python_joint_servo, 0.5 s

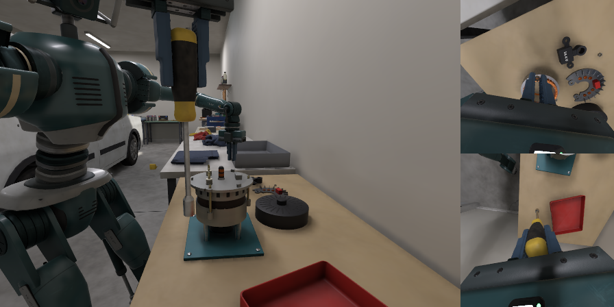R joints 117 49 -97 91 -71 103 -87, 468 -261 365, 0 2 -100, 75 66 1, 29. L joints 82 84 -95 111 -95 78 104, 368 416 119, 0 0 -100, 97 -23 0, 10. Torso joints 403. Base. Camera 588 -521 327, -23 95 -19, 97 24 0
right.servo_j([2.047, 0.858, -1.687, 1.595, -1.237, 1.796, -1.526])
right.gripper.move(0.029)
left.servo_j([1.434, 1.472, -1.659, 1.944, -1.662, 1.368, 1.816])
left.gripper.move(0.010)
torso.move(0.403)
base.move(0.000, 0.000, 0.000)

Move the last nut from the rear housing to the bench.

right.servo_j([2.049, 0.857, -1.686, 1.593, -1.236, 1.799, -1.526])
right.gripper.move(0.000)
left.servo_j([1.354, 1.398, -1.886, 1.776, -1.730, 1.064, 1.760])
left.gripper.move(0.000)
torso.move(0.402)
